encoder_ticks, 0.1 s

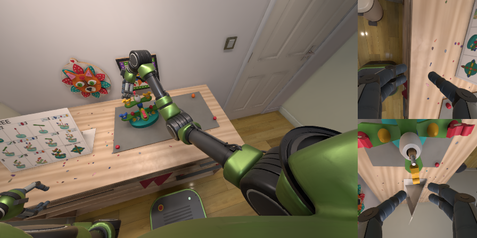R joints -22 54 74 20 -85 -151, 684 145 277, -20 54 -82, -97 -23 8, 40, tips 0 -29 146, 12 27 147, -12 28 147. L joints 75 3 133 56 -106 135, 294 530 121, 26 -1 -97, 97 -3 26, 39, tips 0 29 146, 12 -27 146, -12 -27 146. Torso joints 581. Base. Camera 106 -17 729, 58 -16 -80, -26 -97 0
1803,2667,2886,2281,1083,325,40,0,-29,146,12,27,147,-12,28,147,2897,2082,3558,2684,841,3587,39,0,29,146,12,-27,146,-12,-27,146,581,0,0,2048

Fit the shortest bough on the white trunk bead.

1803,2668,2886,2281,1081,325,40,0,-29,146,12,28,147,-12,29,147,2897,2059,3540,2674,866,3551,39,0,29,145,12,-27,146,-12,-27,146,600,0,0,2048
